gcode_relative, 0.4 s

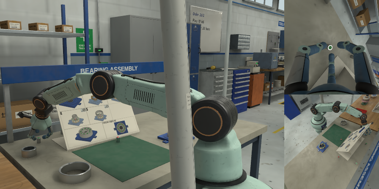R 809 180 922, 60 -9 -80, 26 -92 30, 34, tips 0 -24 147, 22 13 146, -22 13 146. Base. Camera -395 631 1327, 72 -68 -17, -69 -73 1

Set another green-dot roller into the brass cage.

G91 G1 X1.6 Y-0.5 Z-18.6 A0.0 B0.0 C0.0 S21.6
M100 (thumb) 0.0 6.3 0.0
M100 (index) -3.4 -1.8 0.0
M100 (middle) 3.3 -1.7 0.0
